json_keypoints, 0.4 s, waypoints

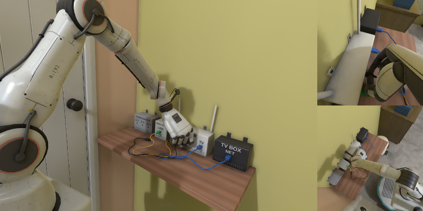R 660 -202 856, 42 10 -90, -34 -90 -26, 0, tips 22 52 154, 27 80 157, 9 64 88, -14 62 79, -32 59 72. Base. Camera -111 -432 1228, 88 41 -23, 44 -90 5
{"arm": {"points": [610.3, -214.5, 964.1, 663.8, -193.2, 858.4, 656.9, -211.3, 853.2], "thumb": [22.2, 51.8, 153.8], "index": [26.6, 79.9, 157.4], "middle": [9.2, 64.0, 88.1], "ring": [-14.2, 61.6, 79.1], "little": [-31.5, 59.2, 71.9]}, "base": [0.0, 0.0, 0.000]}

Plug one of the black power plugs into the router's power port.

{"arm": {"points": [613.5, -214.9, 963.9, 667.9, -193.8, 858.6, 661.1, -211.8, 853.4], "thumb": [26.6, 74.3, 142.3], "index": [31.0, 56.9, 143.0], "middle": [9.1, 63.8, 88.3], "ring": [-14.2, 61.6, 78.2], "little": [-30.9, 59.1, 72.0]}, "base": [0.1, -0.3, 0.000]}
